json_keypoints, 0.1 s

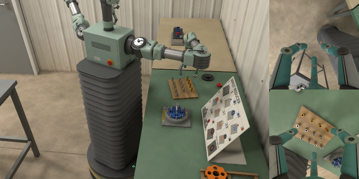R 307 -426 1005, 0 0 -100, -80 -60 0, 102, tips 0 -59 147, 51 29 147, -51 30 146. L 355 250 1195, 0 0 -100, 22 -97 0, 45, tips 0 31 147, 27 -15 147, -27 -15 147. Base. Camera -1161 -959 1965, 67 45 -59, 53 -85 -4
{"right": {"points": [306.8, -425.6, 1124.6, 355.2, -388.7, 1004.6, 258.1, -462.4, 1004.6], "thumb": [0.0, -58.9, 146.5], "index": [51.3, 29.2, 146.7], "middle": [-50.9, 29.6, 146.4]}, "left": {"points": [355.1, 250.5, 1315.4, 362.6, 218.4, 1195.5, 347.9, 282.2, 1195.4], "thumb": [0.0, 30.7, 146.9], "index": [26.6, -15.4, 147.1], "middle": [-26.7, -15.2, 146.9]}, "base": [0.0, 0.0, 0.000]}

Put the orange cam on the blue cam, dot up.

{"right": {"points": [307.6, -460.8, 1119.1, 353.5, -442.5, 999.1, 261.4, -478.7, 999.2], "thumb": [0.0, -48.5, 146.5], "index": [40.8, 23.0, 146.7], "middle": [-39.5, 23.3, 146.4]}, "left": {"points": [354.8, 250.3, 1315.6, 362.3, 218.4, 1195.6, 347.6, 282.0, 1195.5], "thumb": [0.0, 30.8, 146.9], "index": [26.7, -15.6, 147.1], "middle": [-26.8, -14.6, 146.8]}, "base": [0.2, 0.1, 0.000]}
